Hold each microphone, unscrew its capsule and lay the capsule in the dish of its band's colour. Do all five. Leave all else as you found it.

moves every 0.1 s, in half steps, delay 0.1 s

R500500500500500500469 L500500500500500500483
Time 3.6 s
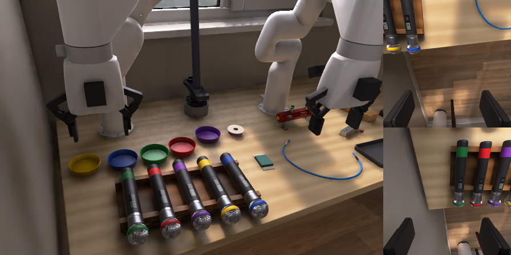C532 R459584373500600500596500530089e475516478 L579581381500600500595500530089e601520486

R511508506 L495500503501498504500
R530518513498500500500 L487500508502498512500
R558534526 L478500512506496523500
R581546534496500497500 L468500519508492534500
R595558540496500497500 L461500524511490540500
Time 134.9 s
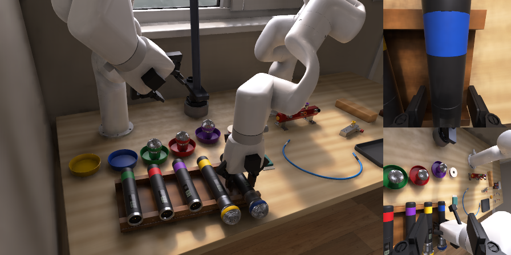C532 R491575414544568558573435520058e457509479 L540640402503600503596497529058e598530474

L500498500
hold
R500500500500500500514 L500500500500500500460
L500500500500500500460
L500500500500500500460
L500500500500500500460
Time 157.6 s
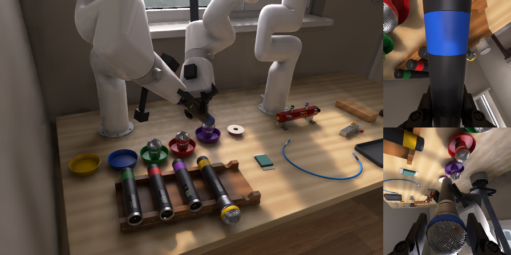C532 R497585423545568559433482572057e453508485 L508603436500567426590467471035e584507524

R500500500556586574500
R500500500556586574500e526508504
R498500498556586574500e530508505
R502500502556584574500e532510503
R500500500556586574500e532510503
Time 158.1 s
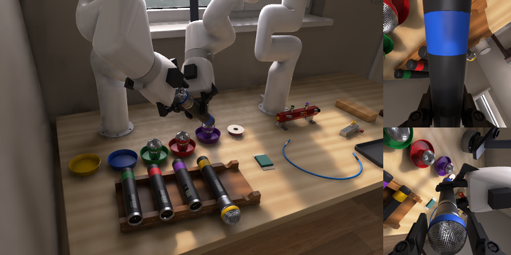C532 R497585423544568559524428565057e458509485 L508603436500567426590467471035e584507524

R500500500553580568500e532512503
R500500500533552544500e520508501
R500500500513520516500e508502501
hold
R498500500500500500500
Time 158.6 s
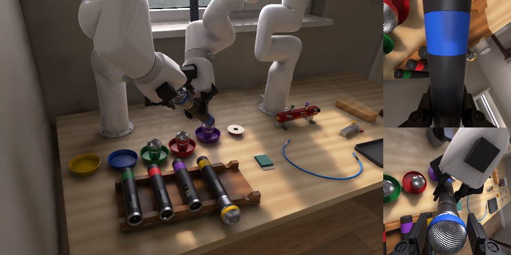C532 R498585423544568558578439512057e465511486 L508603436500567426590467471035e584507524

hold
R500500500
R500500500498498498460
R500500500497494495460
R500500500483476479460
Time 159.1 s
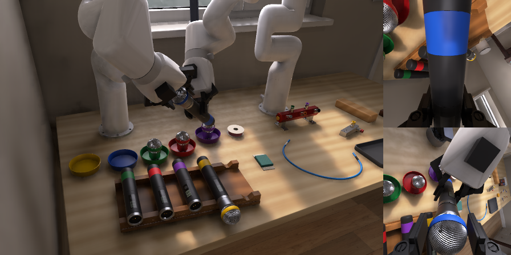C532 R497585423545568558578438512057e465511486 L508603436500567426590467471035e584507524

R500500500463446453460
R500500500450422433460
R500500500446414426490
R500500500444414426490e476492496
R500500500444414426490e482496499
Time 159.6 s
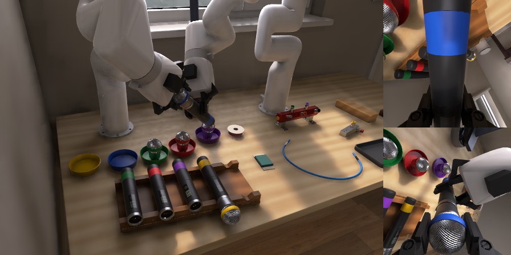C532 R497585423544568559530427561047e458509485 L508603436500567426590467470035e584507524

R500500500444414426500e482496497
R500500500444416426500
R500500500444414426500
R500500500444414426500
R500500500444414426500
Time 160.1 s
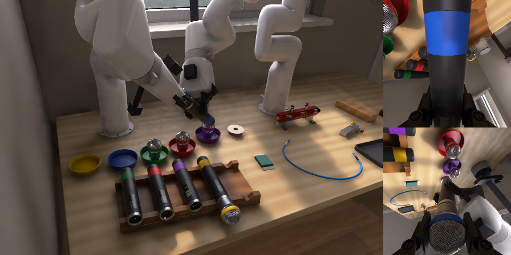C532 R497585423544568559437477574046e453508484 L508603436500567426590467470035e584507524

R500500500444414426500
R500500500444414426500
R500500500442414423500
R500500500444416426500e496500501
R500500500444414426500e498500500
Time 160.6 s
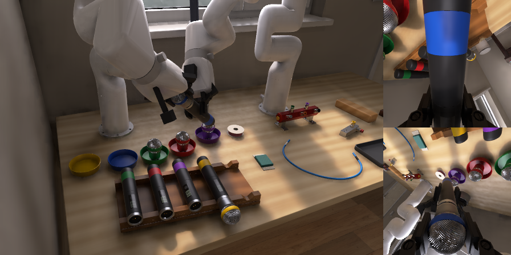C532 R497585423544568559415553503046e449507484 L508603436500567426590467470035e584507524

R500500500444414426500
R500500500444414426500
R498500500444414426500
R498498500444414426500
R498498498444414426500
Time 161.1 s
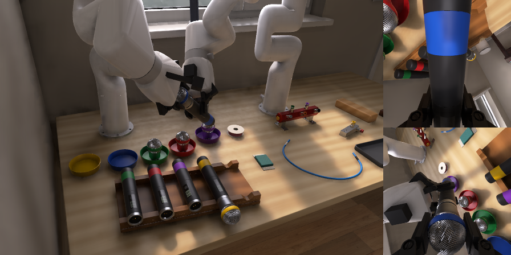C532 R497585423544568558489569428046e447507483 L508603436500567426590467470035e584507524

R498498498444414426500
R498498498444414426500
R498496498444414426500
R498498498457432442500
R498498498477464470500
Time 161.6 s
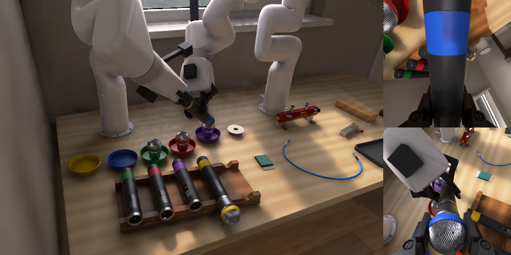C532 R497584423544568558575507435046e445506483 L508603436500567426590467470035e584507524

R498498498493490491500
hold
hold
R500500500504506503511
R502502502510514512500
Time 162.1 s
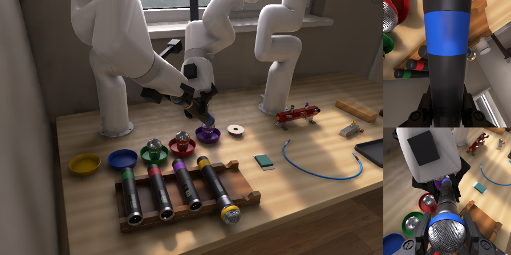C532 R497584423544568558585490448046e445506483 L508603436500567426590467470035e584507524

R502502502527540535500e510502502
R502502502545566558500
R500500500555584572500
R500500500556586574500
R500500500556586574500
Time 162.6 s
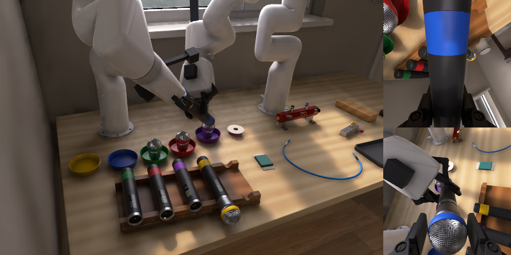C532 R497585423544568559544540420058e446507483 L508603436500567426590467471035e584507524

R500500500556586574500
R500500500557586572500
R500500500557586572500e513502504
R500500500556586574500
R500498500556586574500
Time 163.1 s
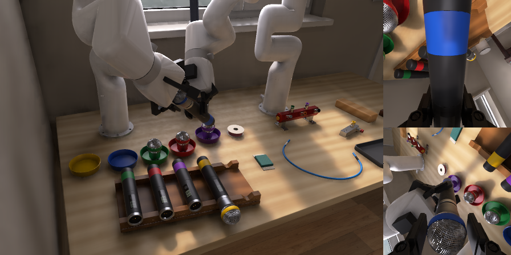C532 R497585423545567559449573455058e448507483 L508603436500567426590467471035e584507524

R500500500556584574500
R500500500556584574500
R502500500556586574500
R500498500554586574500e517504507
R500500500556586574500e519504505
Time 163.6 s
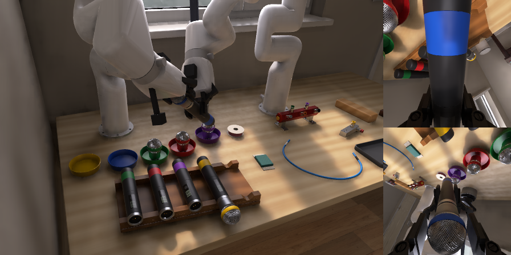C532 R497585423545568558412523541058e450507484 L508603436500567426590467471035e584507524

R500500500556586574500
R500500500556586574500
R500500500557586572500
R500500500557586572500
R500500500556586574500e524506504
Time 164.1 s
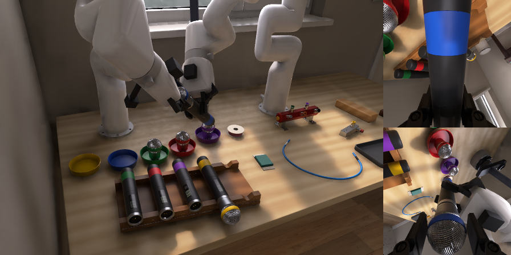C532 R497585423545568558475447581058e454508485 L508603436500567426590467471035e584507524

R500500500556584574500e530508505
R500500500556586574500e530510503
R500502500556586574500e530510503
R500500500553580568500e530510503
R498500500535552544500
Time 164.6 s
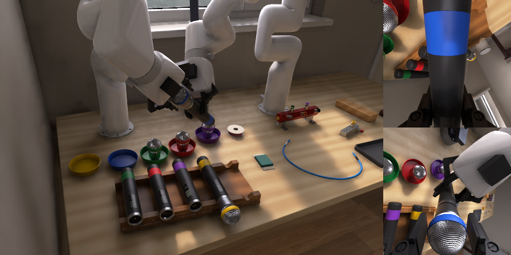C532 R497585423544568558566431530058e461510486 L508603436500567426590467471035e584507524

hold
hold
R500500500500500500500
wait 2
R500500500497496495460
R500500500492488488460
R500500500473460465460
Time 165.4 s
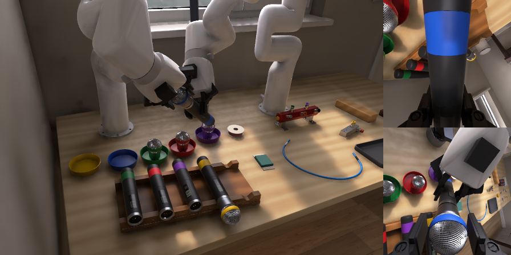C532 R497585423545568559578438512057e464511486 L508603436500567426590467471035e584507524

R500500500457434444460
R500500500447418430490
R500500500445416428490e476492496
R500500500444416426490
R500500500444416426500
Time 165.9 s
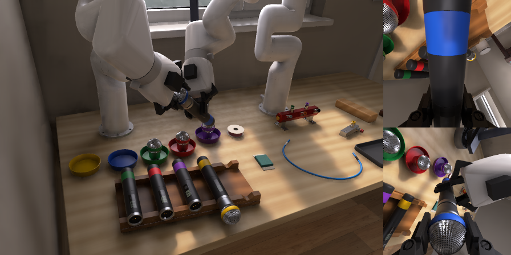C532 R497585423545568559522428566047e457509485 L508603436500567426590467470035e584507524

R500500500443416428500
R500500500443416428500
R500500500445416428500
R500500500446416426500
R500500500444416426500e494498501
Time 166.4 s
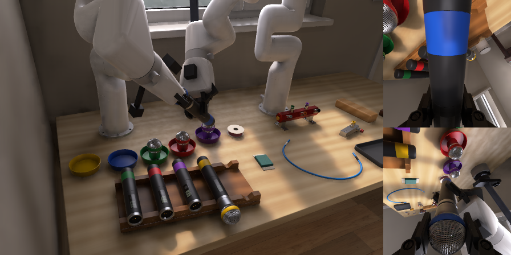C532 R497585423544568559432482571047e452508484 L508603436500567426590467470035e584507524

R500500500444416426500e496500501
R500500500445418428500e494500501
R500500500445418428500e490498500
R500500500446416426500e492498499
R500500500446416426500
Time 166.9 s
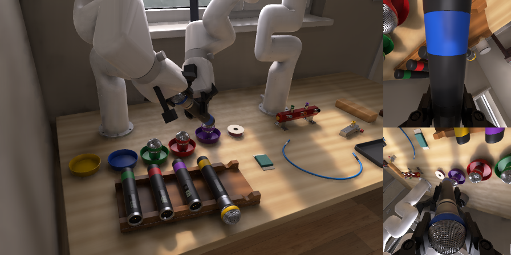C532 R497585423544568559417555499047e450507484 L508603436500567426590467470035e584507524

R500500500446416426500
R500498500446416426500
R498498500446416426500
R498498498446416426500
R498498498446416426500
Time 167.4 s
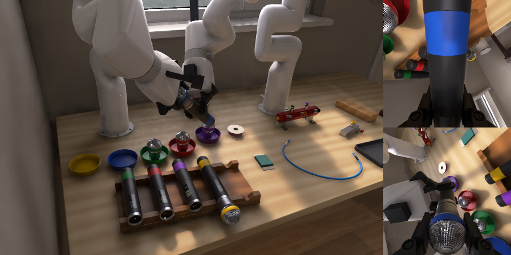C532 R497584423544568558492568427047e447507483 L508603436500567426590467470035e584507525

R498496498445416428500
R497494495443416428500
R497494495447420432500
R498496498465448456500
R500498500487478482500
